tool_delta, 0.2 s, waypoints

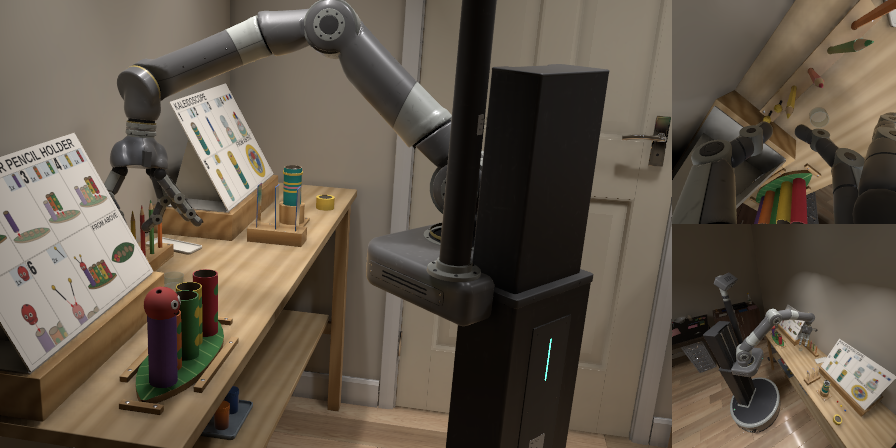R -392 471 1492, -7 99 -14, 88 13 47, 29, tips 0 -27 176, 30 122 159, 0 25 178, -30 122 159. Base. Camera 612, 1 29 96, 100 -4 0

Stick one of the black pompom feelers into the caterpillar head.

R510492524502503513501t500500500i500504496m500500500r500503497 B500500500
